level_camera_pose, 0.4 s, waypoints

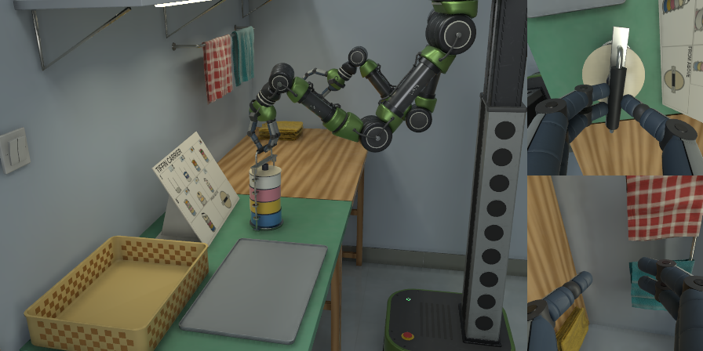R 166 425 2290, -94 23 25, -22 -97 6, 49, tips 0 -34 145, 12 33 146, -12 33 146. L -18 513 1736, 0 100 0, -88 0 47, 11, tips 0 14 145, 12 -14 147, -12 -14 146. Base. Camera 787, -1 33 94, 100 4 0
R542606822406523525478403506049t500500500i500500500m500500500 L495628684500600500412500547011t500500500i500500500m500500500 B500500500

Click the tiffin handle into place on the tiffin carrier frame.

R541607822406523525478403506050i500501500m500501500 L495634684501600499412502547000t500491497i500508498m500507498
